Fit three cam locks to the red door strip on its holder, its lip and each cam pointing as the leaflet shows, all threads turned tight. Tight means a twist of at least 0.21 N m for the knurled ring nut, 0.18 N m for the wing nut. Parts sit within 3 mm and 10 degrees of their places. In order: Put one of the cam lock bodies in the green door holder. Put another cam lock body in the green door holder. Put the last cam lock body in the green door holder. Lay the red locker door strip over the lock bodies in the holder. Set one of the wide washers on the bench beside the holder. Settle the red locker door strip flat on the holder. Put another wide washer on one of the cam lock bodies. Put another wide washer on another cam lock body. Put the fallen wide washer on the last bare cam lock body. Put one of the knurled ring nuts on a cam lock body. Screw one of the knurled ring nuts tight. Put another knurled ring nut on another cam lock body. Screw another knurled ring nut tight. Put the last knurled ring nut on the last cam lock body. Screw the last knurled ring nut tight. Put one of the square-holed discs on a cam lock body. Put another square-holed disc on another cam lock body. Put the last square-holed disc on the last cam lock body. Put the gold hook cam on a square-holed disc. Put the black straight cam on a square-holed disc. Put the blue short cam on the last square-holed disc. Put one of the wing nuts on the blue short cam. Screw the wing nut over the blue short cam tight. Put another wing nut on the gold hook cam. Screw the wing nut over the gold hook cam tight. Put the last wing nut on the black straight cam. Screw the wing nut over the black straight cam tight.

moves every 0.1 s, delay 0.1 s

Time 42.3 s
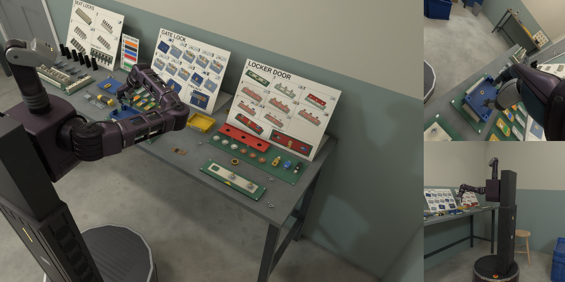C543 R406717545500600500408500539019t513518605i513562606m505537562r491534555l482533550e465684485

R490499505501498500500
hold
hold
R499500500
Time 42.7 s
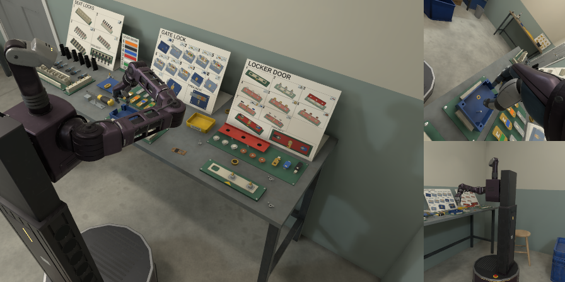C543 R404717546500600500407500537019t513518605i513562606m505537562r491534555l482533550e464684487

hold
R499499500
R499496500e501496499
R499491500e500491500
R499485500e500485499
R498480499e500479500
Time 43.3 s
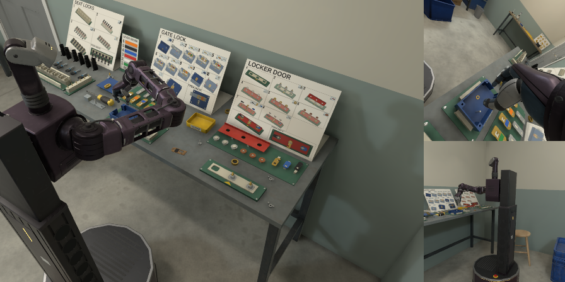C543 R404715546500600500407500537019t513518605i513562606m505537562r491534555l482533550e464681486

R498474499e501475500
R499473499e501476500
R499475500e500478500
R499477500e500478500
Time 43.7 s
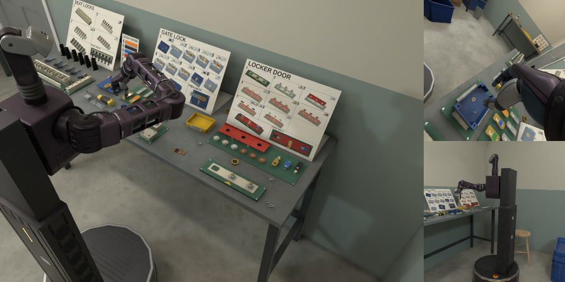C543 R404705546500600500407500537019t513518605i513562606m505537562r491534555l482533550e464672487

R498479500e500479500
R498479500e500479500
R499479500e500480500
R499480500e500480500
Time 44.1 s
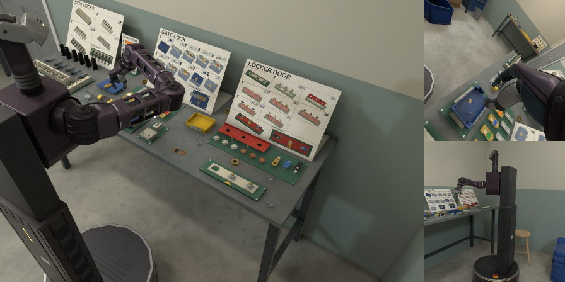C543 R404695546500600500407500537019t513518605i513562606m505537562r491534555l482533550e464663487

R499480499e500481499
R498477499e500478500
R498478500e500478500
R498479500e500479500
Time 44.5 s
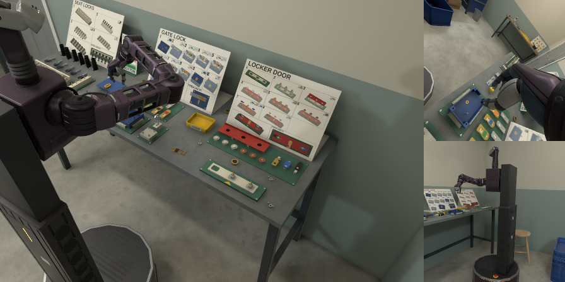C543 R404687546500600500407500537019t513518605i513562606m505537562r491534555l482533550e464655487

R499480500e500480499
R499477499e500477499
R499476500e500476500
R498477500e500477500
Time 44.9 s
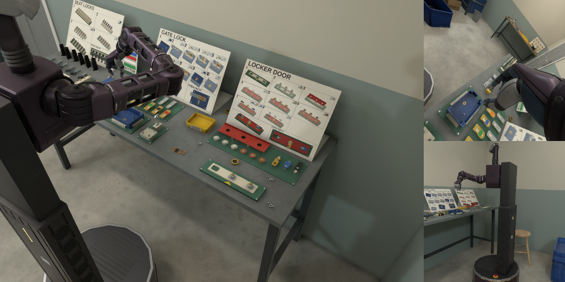C543 R404679546500600500407500537019t513518605i513562606m505537562r491534555l482533550e464646487

R498481500e500480500
R498486499e500484499
Re500492499
hold
